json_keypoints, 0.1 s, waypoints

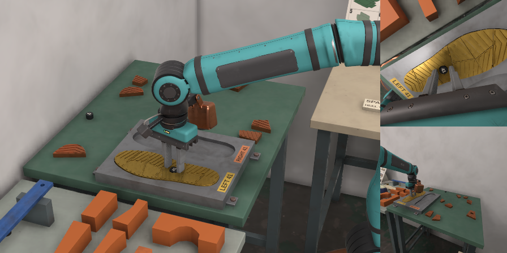R 539 200 47, 0 0 -100, 99 -14 0, 27. Camera -86 1304 930, 40 -76 -52, -89 -46 -1
{"arm": {"points": [539.2, 200.3, 167.2, 515.8, 203.2, 47.2, 562.4, 196.5, 47.2]}}

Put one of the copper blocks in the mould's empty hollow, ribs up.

{"arm": {"points": [546.3, 192.6, 179.3, 523.1, 195.6, 59.3, 569.6, 188.8, 59.3]}}
